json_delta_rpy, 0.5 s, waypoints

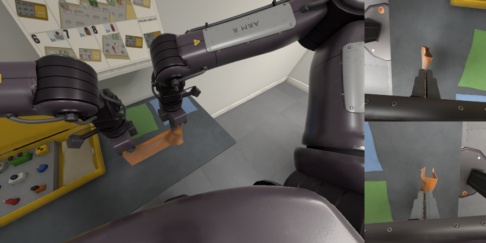R 405 -60 204, 1 0 -100, -96 -29 0, 2. L 356 106 204, 0 0 -100, 96 29 0, 2. Base. Head -15 52. Camera 128 -19 598, 59 -16 -79, -26 -97 0

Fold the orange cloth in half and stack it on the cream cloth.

{"right": {"grip": 0.04}, "left": {"position": {"x": 0.0, "y": 0.0, "z": 0.1}, "grip": 0.05}, "head": {"pan": 0.1, "tilt": 0.0}}
